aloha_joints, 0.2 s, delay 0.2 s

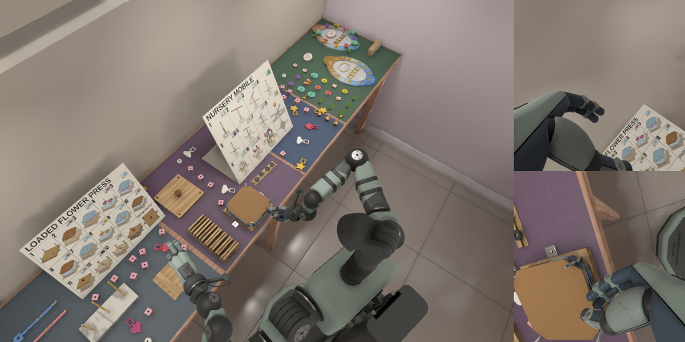R joints 100 32 70 132 58 41 145, 462 -55 89, 82 52 -24, -13 -24 -96, 8, tips 13 29 104, 19 50 105, 5 50 106, -8 34 54. L joints 156 101 83 139 72 15 -54, 421 369 386, 71 0 -71, -71 -1 -71, 63, tips 12 -1 105, 20 -77 105, 5 -77 106, -8 -34 55. Torso joints 672. Base. Camera 29 432 1407, 40 -36 -84, -62 -78 4
[2.728, 1.767, 1.446, 2.426, 1.265, 0.263, -0.950, 0.78, 0.012, -0.001, 0.105, 0.020, -0.077, 0.105, 0.005, -0.077, 0.106, -0.008, -0.034, 0.055, 1.742, 0.558, 1.217, 2.299, 1.017, 0.711, 2.528, 0.10, 0.013, 0.029, 0.104, 0.019, 0.050, 0.105, 0.005, 0.050, 0.106, -0.008, 0.034, 0.054, 0.672, 0.000, 0.000, 0.000]

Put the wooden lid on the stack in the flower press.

[2.728, 1.766, 1.445, 2.426, 1.264, 0.264, -0.949, 0.79, 0.013, -0.001, 0.105, 0.020, -0.076, 0.105, 0.005, -0.077, 0.106, -0.008, -0.034, 0.056, 1.840, 0.555, 1.251, 2.355, 1.093, 0.623, 2.637, 0.10, 0.013, 0.028, 0.104, 0.019, 0.050, 0.105, 0.005, 0.050, 0.105, -0.008, 0.034, 0.056, 0.672, 0.000, 0.000, 0.000]
